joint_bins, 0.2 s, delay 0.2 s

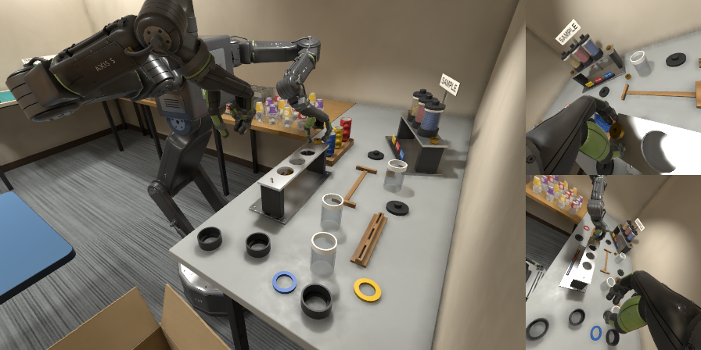R joints 128 81 -107 98 124 -83 -43, 402 -371 364, 0 0 -100, 46 89 -1, 18, tips 15 30 124, 24 63 125, 6 63 125, -10 40 66, -21 39 60. L joints 90 24 -105 113 54 -98 127, 457 96 151, 0 0 -100, -81 -59 0, 40, tips 15 -20 124, 24 -74 125, 6 -74 126, -10 -40 66, -22 -39 59. Torso joints 465. Base. Camera 700 -810 573, -40 75 -53, 90 44 -6

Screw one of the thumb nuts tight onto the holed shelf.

128 128 128 128 128 128 128 47 128 128 128 128 128 128 128 128 128 128 128 128 128 128 128 128 128 128 128 128 128 128 65 128 126 128 128 131 128 128 132 128 128 128 128 128 128 128 128 128 128 128
